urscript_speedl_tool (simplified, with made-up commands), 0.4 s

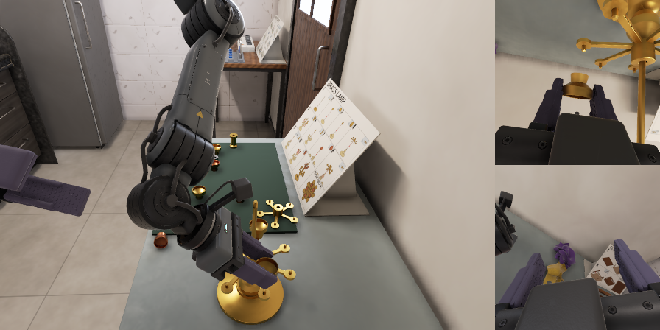R -167 167 211, 98 17 -10, 7 -79 -61, 94. L 41 418 331, 74 67 5, -6 0 100, 38. Base. Camera 597, 2 55 84, 100 -3 0

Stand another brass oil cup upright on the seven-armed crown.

right: speedl(in_tool([0.000, 0.000, 0.000, 0.00, 0.00, 0.00]), a=5)
right: rq_move(0)
left: speedl(in_tool([0.000, -0.005, 0.007, 0.01, -0.01, 0.01]), a=5)
left: rq_move(255)
set_base([0.000, 0.000, 0.000])
